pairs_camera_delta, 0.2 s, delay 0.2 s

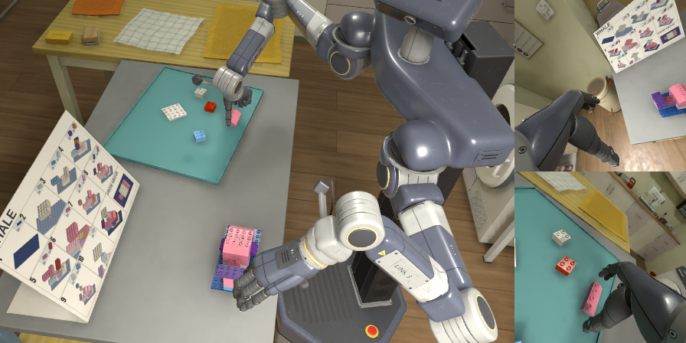R -78 -196 1503, -5 67 74, 25 -71 66, 90, tips 15 -6 124, 24 98 125, 6 100 125, -10 40 66, -22 39 60. L 27 208 830, -5 67 74, 99 -7 12, 96, tips 15 12 123, 21 -106 124, 4 -106 125, -13 -107 122, -28 -104 102. Base. Camera 1034, 5 -67 -74

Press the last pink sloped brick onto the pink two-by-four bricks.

R: position x=-1 y=+12 z=+16 rotation rx=+0.0 ry=-0.3 rz=-0.4 grip=-15 thumb thumb_x=+0 thumb_y=+8 thumb_z=+1 index index_x=+0 index_y=-6 index_z=+0 middle middle_x=+0 middle_y=-8 middle_z=+0 ring ring_x=+0 ring_y=+0 ring_z=+0 little little_x=+0 little_y=+0 little_z=+0 | L: position x=+0 y=+0 z=+0 rotation rx=+0.1 ry=+0.0 rz=+0.0 | base forward=+0 left=+0 turn_left=+0.0
